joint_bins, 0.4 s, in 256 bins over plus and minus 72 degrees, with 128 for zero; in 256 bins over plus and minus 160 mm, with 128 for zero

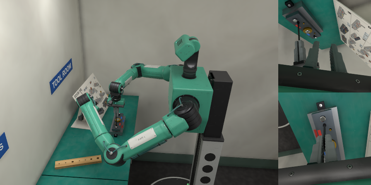R joints 73 42 -81 118 -103 93 -13, 491 -150 153, 0 0 -100, 100 -4 0, 4. L joints 59 16 -50 88 -96 84 115, 608 -53 228, -11 -66 -75, 85 -44 27, 22. Torso joints 674. Base. Camera 247 1253 1071, 6 -88 -46, -100 -8 3

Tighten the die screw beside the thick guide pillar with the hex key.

132 128 123 128 130 125 39 0 128 128 128 128 128 128 128 50 128 128 128 128
